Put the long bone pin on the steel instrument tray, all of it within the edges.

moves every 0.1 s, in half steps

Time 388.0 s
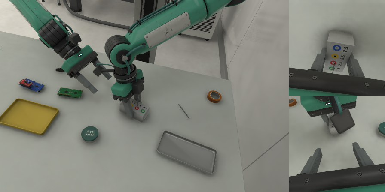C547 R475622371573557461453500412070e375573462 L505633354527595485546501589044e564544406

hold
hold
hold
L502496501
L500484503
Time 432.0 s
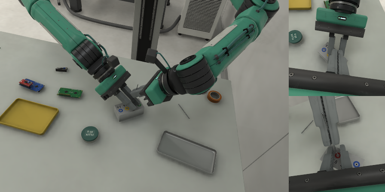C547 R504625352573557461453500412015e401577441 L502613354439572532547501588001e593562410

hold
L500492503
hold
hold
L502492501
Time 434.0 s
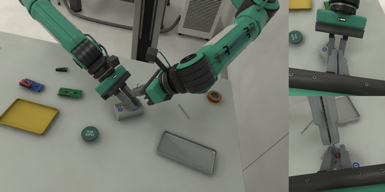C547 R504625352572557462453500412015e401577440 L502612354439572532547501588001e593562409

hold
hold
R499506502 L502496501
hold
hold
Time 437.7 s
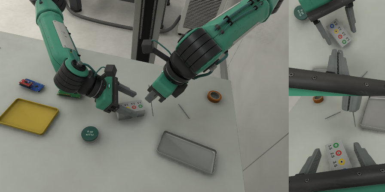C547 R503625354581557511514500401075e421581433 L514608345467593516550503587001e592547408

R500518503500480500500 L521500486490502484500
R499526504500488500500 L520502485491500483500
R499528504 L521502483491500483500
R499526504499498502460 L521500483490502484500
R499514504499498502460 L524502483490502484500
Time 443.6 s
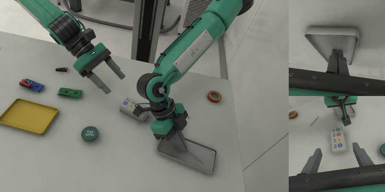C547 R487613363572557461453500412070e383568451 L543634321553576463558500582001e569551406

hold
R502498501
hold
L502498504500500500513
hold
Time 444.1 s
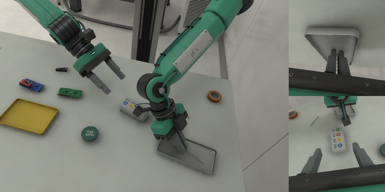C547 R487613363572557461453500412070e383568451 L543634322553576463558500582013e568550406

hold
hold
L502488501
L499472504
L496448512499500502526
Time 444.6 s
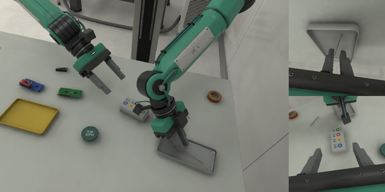C547 R487613363572557461453500412070e383568451 L543630322553576463558500582014e569549406

Re505504497 L490424522e517446498
L482410535e514436498
L476414542e513440503
L477432541e506456502
L482454532501500498500
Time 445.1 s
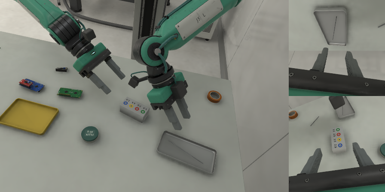C547 R487613363572557461453500412070e383568451 L538611330552576462558501582040e575533406

L489474520
L496490512
hold
hold
hold
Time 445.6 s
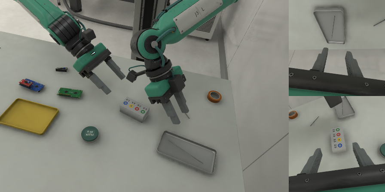C547 R487613363572557461453500412070e383568451 L537609332553576463558500582040e575530407

hold
hold
hold
hold
hold
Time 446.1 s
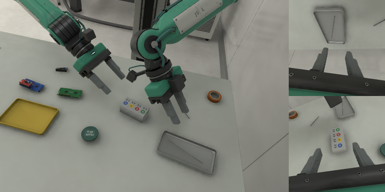C547 R487613363572557461453500412070e383568451 L537609332553576463558500582040e575530407

done
